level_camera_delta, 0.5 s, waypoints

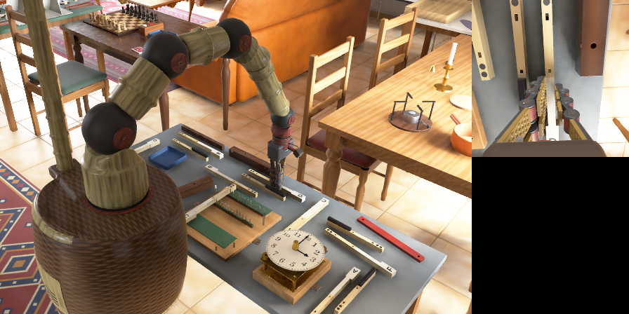R 177 1066 1477, 1 100 0, 67 -1 74, 12. Base. Camera 1095, 1 54 84, 100 -2 0

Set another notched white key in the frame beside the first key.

R457430471500514500488 B500500500
